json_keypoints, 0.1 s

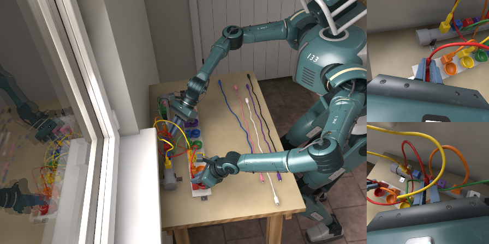R 668 76 115, 58 39 -71, 56 -83 0, 11. L 604 289 62, 62 -36 -70, -50 -87 0, 11. Base. Camera 603 1212 1182, 1 -74 -67, -99 9 -11
{"right": {"points": [598.5, 28.9, 200.7, 659.7, 88.9, 115.4, 677.0, 63.3, 115.3]}, "left": {"points": [529.6, 332.4, 145.7, 596.4, 275.7, 62.3, 611.9, 302.6, 62.1]}, "base": [0.0, 0.0, 0.000]}

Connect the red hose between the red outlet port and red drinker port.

{"right": {"points": [597.9, 29.1, 200.7, 662.3, 84.6, 115.4, 673.4, 68.0, 115.4]}, "left": {"points": [524.3, 335.5, 142.3, 596.1, 281.8, 62.0, 606.1, 299.1, 61.8]}, "base": [-0.1, 0.0, 0.000]}
